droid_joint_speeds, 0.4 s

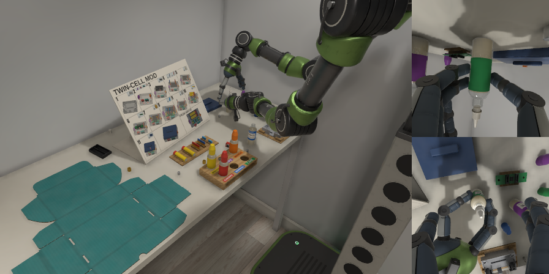R joints -4 28 75 33 -92 104, 654 -134 936, 5 -10 -99, -13 -99 10, 126, tips 0 -74 146, 12 74 147, -12 72 147. L joints -36 16 61 -74 -38 -21, 657 -133 877, 68 -59 -44, 65 76 -1, 25, tips 0 21 145, 12 -21 146, -12 -20 146. Torso joints 697. Base. Camera -121 891 1545, 55 -61 -57, -73 -69 3

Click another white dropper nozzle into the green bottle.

[0.04, -0.09, -0.11, 0.01, 0.54, 0.51, 0.00, 0.000, 0.000, 0.000, 0.000, 0.000, 0.000, 0.000, 0.000, 0.000, 0.00, 0.00, 0.00, 0.00, 0.00, 0.00, 0.92, 0.000, 0.000, 0.000, 0.000, 0.000, 0.000, 0.000, 0.000, 0.000, 0.000, 0.000, 0.000, 0.000]
